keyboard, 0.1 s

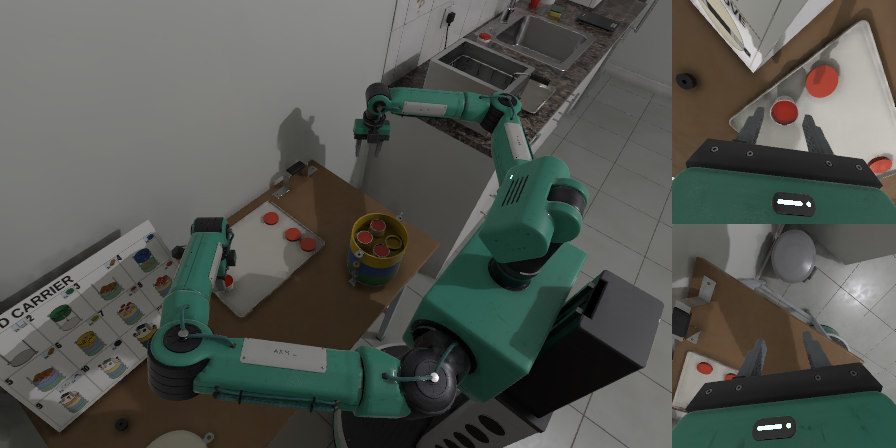R 175 853 998, -1 100 0, 100 1 4, 55. L -239 970 568, 0 100 0, -5 0 100, 58. Base. Camera 1034, 6 78 63, 100 -8 0

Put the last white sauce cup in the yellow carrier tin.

L> f4
